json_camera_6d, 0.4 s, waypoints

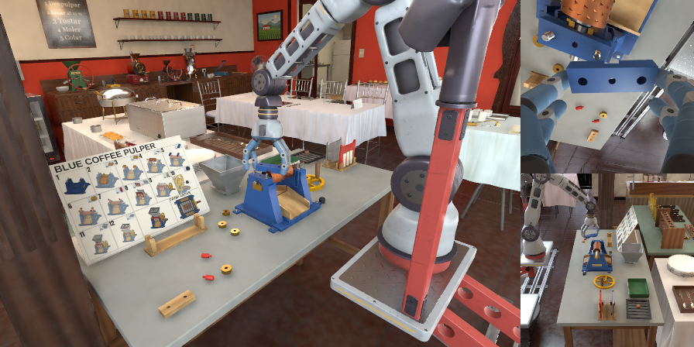R 20 -20 943, -2 96 27, 93 12 -36, 83, tips 19 -44 148, 18 55 147, -18 58 147, -18 -58 147. Base. Camera 550, -3 -92 -38
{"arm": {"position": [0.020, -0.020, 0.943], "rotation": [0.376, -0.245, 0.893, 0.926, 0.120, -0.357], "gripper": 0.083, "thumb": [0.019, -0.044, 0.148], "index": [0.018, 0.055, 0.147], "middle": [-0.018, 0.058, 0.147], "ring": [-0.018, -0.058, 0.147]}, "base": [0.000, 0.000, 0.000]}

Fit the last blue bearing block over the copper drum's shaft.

{"arm": {"position": [0.091, -0.081, 1.079], "rotation": [0.685, -0.162, 0.710, 0.726, 0.236, -0.646], "gripper": 0.068, "thumb": [0.019, -0.033, 0.147], "index": [0.018, 0.037, 0.148], "middle": [-0.018, 0.058, 0.147], "ring": [-0.018, -0.058, 0.147]}, "base": [0.000, 0.000, 0.000]}
